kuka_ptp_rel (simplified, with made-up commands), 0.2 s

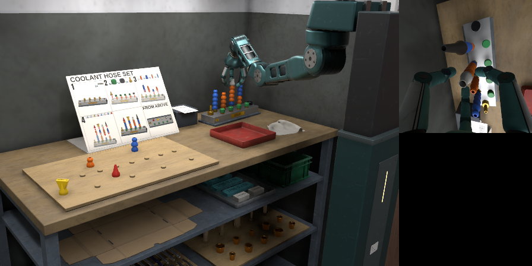R joints 17 65 55 -17 -66 -161, 731 -247 168, 24 -15 -96, -77 58 -28, 44, tips 0 -30 153, 26 15 152, -26 15 153. Torso joints 603. Base. Camera -670 1165 548, 72 -62 -31, -65 -76 2

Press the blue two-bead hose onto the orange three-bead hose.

PTP_REL {A1 0.00, A2 -0.05, A3 0.15, A4 0.01, A5 -0.08, A6 -0.03}
GRIP(43.2)
